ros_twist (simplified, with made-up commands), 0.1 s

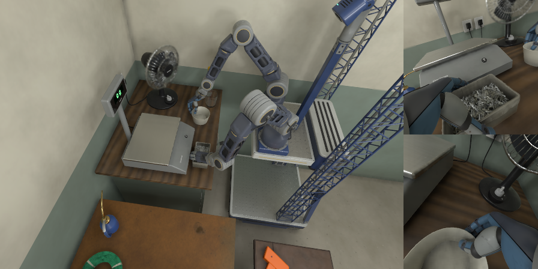R 670 -49 934, -15 45 -88, 89 -33 -32, 11, tips 13 28 104, 18 50 104, 3 52 105, -10 53 102. L 573 262 934, 0 -55 -84, -100 -1 0, 81, tips 13 10 102, 18 -94 101, 3 -95 101, -11 -97 98. Camera 541 921 1946, 4 -62 -78, -99 -13 5

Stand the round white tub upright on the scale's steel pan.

right_twist: {linear: {x: -0.002, y: 0.003, z: -0.008}, angular: {x: 0.00, y: 0.00, z: 0.00}}
right_gripper: {position: 0.000}
right_thumb: {thumb_x: 0.011, thumb_y: 0.081, thumb_z: -0.019}
right_index: {index_x: 0.000, index_y: -0.056, index_z: -0.009}
right_middle: {middle_x: 0.000, middle_y: -0.018, middle_z: -0.003}
right_ring: {ring_x: 0.000, ring_y: 0.000, ring_z: 0.000}
left_twist: {linear: {x: 0.001, y: -0.003, z: -0.014}, angular: {x: 0.00, y: 0.00, z: 0.00}}
left_gripper: {position: 0.081}
left_thumb: {thumb_x: 0.000, thumb_y: 0.000, thumb_z: 0.000}
left_index: {index_x: 0.000, index_y: 0.000, index_z: 0.000}
left_middle: {middle_x: 0.000, middle_y: 0.000, middle_z: 0.000}
left_ring: {ring_x: 0.000, ring_y: 0.000, ring_z: 0.000}
